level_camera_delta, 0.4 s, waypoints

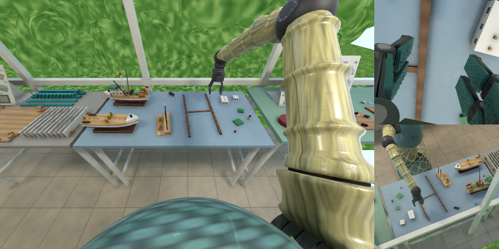R 210 480 834, 0 100 -1, 100 0 -8, 65. Base. Camera 1408, 0 71 71, 100 0 0

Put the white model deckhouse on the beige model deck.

R597558548500496500500
